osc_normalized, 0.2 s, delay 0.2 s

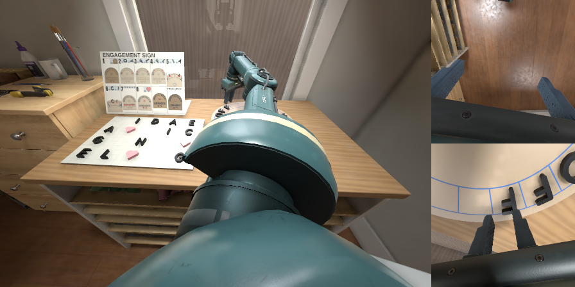R 228 -827 864, 17 -8 -98, 45 89 1, 28. L 378 176 1135, 0 0 -100, 0 100 0, 110. Base. Head -72 40. Camera 56 -81 1195, 24 -73 -64, -95 -31 0

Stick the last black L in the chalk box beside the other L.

[0.003, -0.003, 0.003, 0.000, 0.000, 0.000, 0.49, 0.000, 0.000, 0.000, 0.000, 0.000, 0.000, -1.00, 0.000, 0.000, 0.000, 0.000, 0.000]
